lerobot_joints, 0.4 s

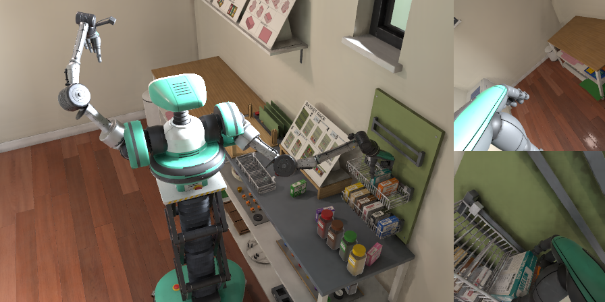R joints -57 28 122 68 43 -74 -23, -322 -784 352, -21 -5 -98, 7 -100 4, 54, tips 15 1 125, 15 94 126, 6 45 63, -10 43 56, -22 42 51. L joints -6 141 48 74 125 -92 23, 393 268 793, 0 0 -100, -100 0 0, 96, tips 15 12 123, 21 -106 124, 4 -106 125, -13 -107 122, -28 -104 102. Torso joints 436. Base. Camera -1457 252 1543, 77 -23 -60, -32 -95 -4
{"right_j1.pos": -57.3, "right_j2.pos": 27.8, "right_j3.pos": 121.7, "right_j4.pos": 67.7, "right_j5.pos": 43.1, "right_j6.pos": -74.5, "right_j7.pos": -23.0, "right_grip.pos": 57, "right_thumb_x.pos": 15.4, "right_thumb_y.pos": 0.6, "right_thumb_z.pos": 124.9, "right_index_x.pos": 14.7, "right_index_y.pos": 94.4, "right_index_z.pos": 125.9, "right_middle_x.pos": 6.5, "right_middle_y.pos": 45.4, "right_middle_z.pos": 62.9, "right_ring_x.pos": -10.3, "right_ring_y.pos": 42.5, "right_ring_z.pos": 56.3, "right_little_x.pos": -21.9, "right_little_y.pos": 41.6, "right_little_z.pos": 51.3, "left_j1.pos": -6.2, "left_j2.pos": 141.2, "left_j3.pos": 47.7, "left_j4.pos": 74.4, "left_j5.pos": 125.4, "left_j6.pos": -91.9, "left_j7.pos": 22.9, "left_grip.pos": 100, "left_thumb_x.pos": 15.0, "left_thumb_y.pos": 12.0, "left_thumb_z.pos": 123.1, "left_index_x.pos": 21.1, "left_index_y.pos": -105.7, "left_index_z.pos": 124.2, "left_middle_x.pos": 4.0, "left_middle_y.pos": -106.2, "left_middle_z.pos": 125.3, "left_ring_x.pos": -12.6, "left_ring_y.pos": -106.9, "left_ring_z.pos": 121.5, "left_little_x.pos": -28.2, "left_little_y.pos": -104.4, "left_little_z.pos": 102.2, "t1.pos": 435.6, "forward.pos": 0.0, "left.pos": 0.0, "turn_left.pos": 0.0}

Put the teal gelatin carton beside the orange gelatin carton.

{"right_j1.pos": -56.1, "right_j2.pos": 27.3, "right_j3.pos": 120.7, "right_j4.pos": 67.6, "right_j5.pos": 42.8, "right_j6.pos": -73.2, "right_j7.pos": -23.4, "right_grip.pos": 41, "right_thumb_x.pos": 14.4, "right_thumb_y.pos": 18.6, "right_thumb_z.pos": 124.9, "right_index_x.pos": 15.9, "right_index_y.pos": 77.8, "right_index_z.pos": 127.0, "right_middle_x.pos": 6.5, "right_middle_y.pos": 45.5, "right_middle_z.pos": 62.9, "right_ring_x.pos": -10.6, "right_ring_y.pos": 42.0, "right_ring_z.pos": 55.7, "right_little_x.pos": -21.4, "right_little_y.pos": 41.6, "right_little_z.pos": 51.4, "left_j1.pos": -6.2, "left_j2.pos": 141.2, "left_j3.pos": 47.7, "left_j4.pos": 74.4, "left_j5.pos": 125.4, "left_j6.pos": -91.9, "left_j7.pos": 22.9, "left_grip.pos": 100, "left_thumb_x.pos": 15.0, "left_thumb_y.pos": 12.0, "left_thumb_z.pos": 123.1, "left_index_x.pos": 21.1, "left_index_y.pos": -105.7, "left_index_z.pos": 124.2, "left_middle_x.pos": 4.0, "left_middle_y.pos": -106.2, "left_middle_z.pos": 125.3, "left_ring_x.pos": -12.6, "left_ring_y.pos": -106.9, "left_ring_z.pos": 121.5, "left_little_x.pos": -28.2, "left_little_y.pos": -104.4, "left_little_z.pos": 102.2, "t1.pos": 435.6, "forward.pos": -0.1, "left.pos": 0.0, "turn_left.pos": 0.0}
